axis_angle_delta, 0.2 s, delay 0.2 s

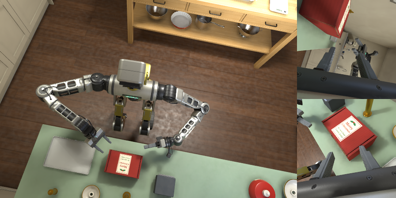R 408 -112 178, 36 62 -69, 88 -48 3, 60. L 369 132 129, 34 -94 -10, 13 -6 99, 53. Base. Camera 561 74 1428, -37 2 -93, -13 99 8

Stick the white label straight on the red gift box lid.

right position: -0.3 -1.3 0.6; rotation: -0.44 0.77 0.46 0.3
left position: 0.0 1.1 0.6; rotation: -0.20 0.02 -0.98 2.5; gripper: 6.0
